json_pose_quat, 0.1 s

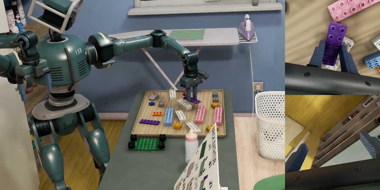R 433 -250 326, 1 0 -100, -35 94 -1, 110. L 372 530 54, 0 0 -100, 13 -99 0, 30. Base. Camera 1961 -648 945, -80 45 -40, 52 85 -7
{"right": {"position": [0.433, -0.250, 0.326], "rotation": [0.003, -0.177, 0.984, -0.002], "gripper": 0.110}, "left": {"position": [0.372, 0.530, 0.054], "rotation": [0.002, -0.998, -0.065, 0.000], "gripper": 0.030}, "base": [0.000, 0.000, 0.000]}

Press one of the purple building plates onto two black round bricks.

{"right": {"position": [0.433, -0.250, 0.325]}, "left": {"position": [0.410, 0.473, 0.055], "rotation": [0.003, -1.000, 0.005, 0.000], "gripper": 0.019}}
